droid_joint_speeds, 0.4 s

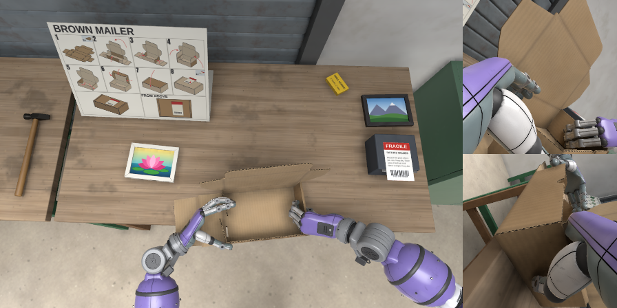R joints 79 48 -67 103 80 -34 -65, 553 -69 875, 60 16 -78, -10 99 13, 6, tips 12 40 122, 20 60 124, 4 61 124, -13 62 121. L joints 35 23 2 87 117 -59 -18, 513 141 919, -1 -99 -12, -94 5 -34, 96, tips 16 16 121, 21 -102 125, 5 -103 126, -7 -105 119. Torso joints 411. Base. Camera 444 139 1784, 30 0 -95, -1 -100 0

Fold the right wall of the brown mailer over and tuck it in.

[0.04, -0.01, 0.00, 0.04, -0.10, -0.08, 0.19, 1.00, 0.000, 0.000, 0.000, -0.001, -0.005, -0.001, 0.000, -0.003, 0.000, 0.000, 0.000, 0.000, 0.00, 0.00, 0.00, 0.00, 0.00, 0.00, 0.00, 0.00, 0.000, 0.000, 0.000, 0.000, 0.000, 0.000, 0.000, 0.000, 0.000, 0.000, 0.000, 0.000, 0.000, 0.000, 0.000, 0.000]
